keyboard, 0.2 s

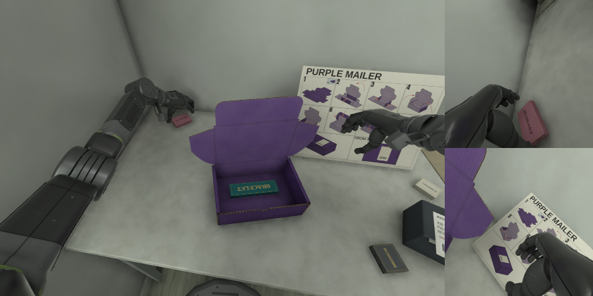R 362 384 375, -6 97 25, -20 -26 94, 51, tips 15 14 124, 21 80 126, 4 80 126, -13 80 122, -27 83 109. L -177 504 636, -9 95 31, -84 10 -54, 93, tips 14 8 124, 21 -101 126, 4 -101 125, -13 -101 122, -27 -101 104. Base. Head 3 44. Camera 544, 0 75 67, 100 0 0

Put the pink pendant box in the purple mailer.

L> f12
